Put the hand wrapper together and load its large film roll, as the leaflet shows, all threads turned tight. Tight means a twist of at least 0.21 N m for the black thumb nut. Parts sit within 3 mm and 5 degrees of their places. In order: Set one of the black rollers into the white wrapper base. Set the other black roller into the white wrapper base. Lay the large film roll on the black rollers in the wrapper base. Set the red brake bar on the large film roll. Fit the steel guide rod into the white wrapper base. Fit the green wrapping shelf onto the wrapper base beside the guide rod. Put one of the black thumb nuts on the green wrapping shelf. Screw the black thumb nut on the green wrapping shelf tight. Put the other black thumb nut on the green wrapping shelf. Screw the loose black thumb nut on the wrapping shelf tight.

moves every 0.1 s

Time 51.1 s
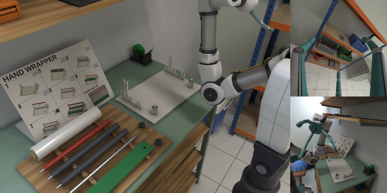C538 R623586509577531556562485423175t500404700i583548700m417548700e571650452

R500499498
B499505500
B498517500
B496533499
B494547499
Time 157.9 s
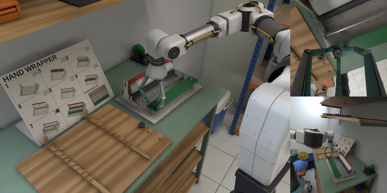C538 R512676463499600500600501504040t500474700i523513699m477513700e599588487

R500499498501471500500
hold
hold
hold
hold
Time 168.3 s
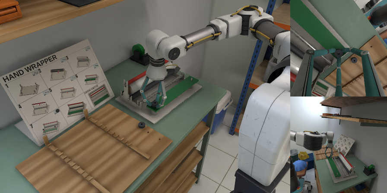C538 R512677463499600500449499414024t500482698i516510699m484510699e600592487

R500498499500572500500t500515495i479487491m520486491
R500498499500572500500
R500498499499572500500e503505500
R501498499499572500500
R501498499499571500500
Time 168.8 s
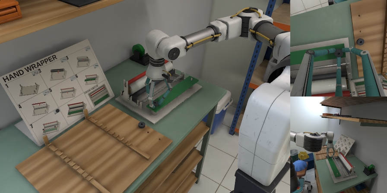C538 R512677463499600500400499495024t500482698i516509699m485510699e600594487

R501498499500571500500
R501498498500571500500e502504500
R500498498500572500500
R500498498499572500500i477488491
R500498499499571500500
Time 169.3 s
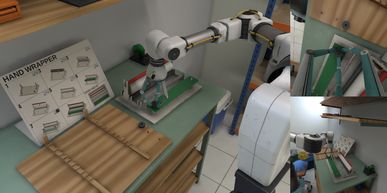C538 R512677463499600500441500581024t500482698i516509699m485510699e601596486

R501498499499567500500e501506499
R501498499500562500500
R500498498500554500500
R500498498500544500500
R500498498500530500500
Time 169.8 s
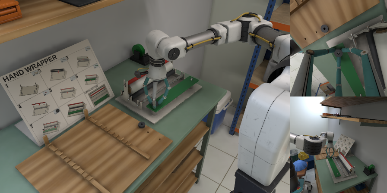C538 R512677463499600500519500598024t500481698i516509699m485509698e601599486

hold
hold
hold
hold
hold
R500498499500495500500t500508498i489494496m510493496
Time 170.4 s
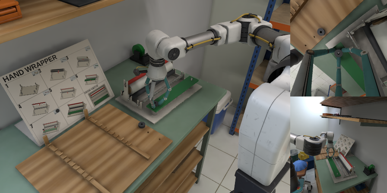C538 R512677463499600500533500595024t500481698i516509699m485509698e601600486

R500497499500488500500t500499500i500500501m500500501e501495501
R500497499500470500500i501500500m499501500
R501498498500453500500t500499500i502500500m499501500
R501499498501439500500t500498500i502500499m499501499
R500499498501433500500t500497500i502501500m498502500e501493501
